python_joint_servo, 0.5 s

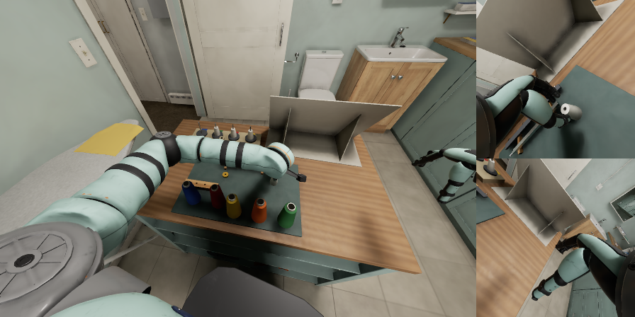R joints 101 95 -92 123 -121 60 -146, 488 -292 233, 0 0 -100, 99 15 0, 81, tips 13 -10 103, 18 89 104, 3 90 105. L joints 73 37 -71 105 68 -104 122, 515 47 75, 0 0 -100, -100 -9 0, 37, tips 13 -14 104, 18 -64 106, 3 -64 105. Torso joints 235. Base. Camera 142 29 558, 61 27 -74, 36 -93 -5
right.servo_j([1.771, 1.659, -1.598, 2.146, -2.106, 1.052, -2.554])
right.gripper.move(0.081)
right.move_thumb(0.013, -0.010, 0.103)
right.move_index(0.018, 0.089, 0.104)
right.move_middle(0.003, 0.090, 0.105)
left.servo_j([1.274, 0.640, -1.244, 1.830, 1.188, -1.823, 2.121])
left.gripper.move(0.037)
left.move_thumb(0.013, -0.014, 0.104)
left.move_index(0.018, -0.064, 0.106)
left.move_middle(0.003, -0.064, 0.105)
torso.move(0.235)
base.move(0.000, 0.000, 0.000)

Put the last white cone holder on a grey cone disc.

left.servo_j([1.220, 0.613, -1.273, 1.781, 1.089, -1.755, 2.095])
